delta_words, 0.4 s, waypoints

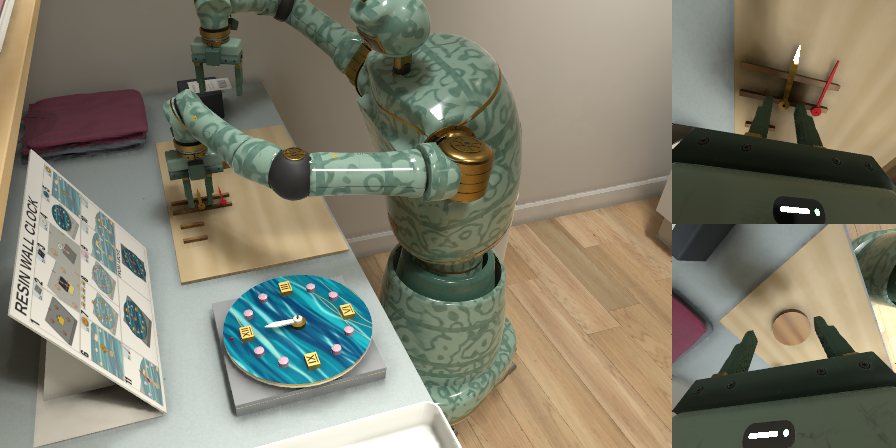R -276 657 1415, -1 100 0, 100 1 -10, 80. L -291 782 1124, 1 100 -1, 95 -1 31, 31. Base. Camera 820, 0 60 80, 100 -1 0

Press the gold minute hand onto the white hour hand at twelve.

R right 0 L down 8 near 1 tipaway 0 B500500500
